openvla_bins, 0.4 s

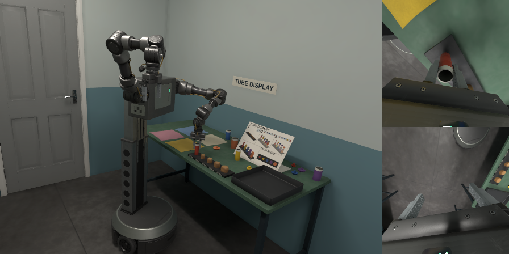R -198 -151 1333, -7 95 30, 46 -23 86, 110. L 48 159 2048, -7 95 30, 98 12 -15, 31. Base. Camera 1636, 7 -95 -30

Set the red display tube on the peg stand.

128 128 128 128 128 128 255 128 129 128 128 128 128 60 128 128 128
